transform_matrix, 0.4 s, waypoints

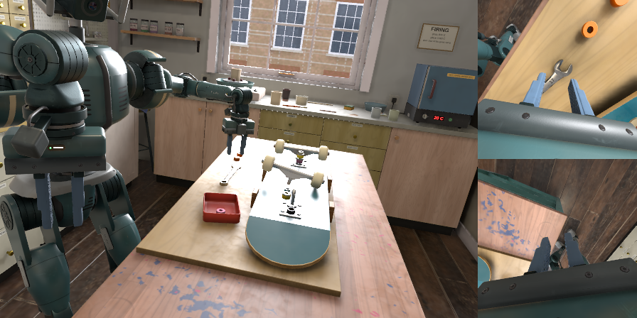R 519 -326 238, 0 0 -100, -53 -85 0, 26. L 219 502 83, -1 -1 -100, 61 79 -1, 40. Base. Camera 946 -551 492, -53 78 -32, 81 58 10
right matrix: 0.847 -0.532 -0.004 0.519 -0.532 -0.847 0.000 -0.326 -0.004 0.002 -1.000 0.238; gripper: 0.026
left matrix: -0.794 0.608 -0.009 0.219 0.608 0.794 -0.006 0.502 0.004 -0.010 -1.000 0.083; gripper: 0.040
base: 0.000 0.000 0.000

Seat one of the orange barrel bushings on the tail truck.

right matrix: 0.847 -0.532 -0.004 0.519 -0.532 -0.847 0.000 -0.326 -0.004 0.003 -1.000 0.238
left matrix: -0.805 0.594 -0.011 0.176 0.594 0.805 -0.005 0.577 0.006 -0.010 -1.000 0.068
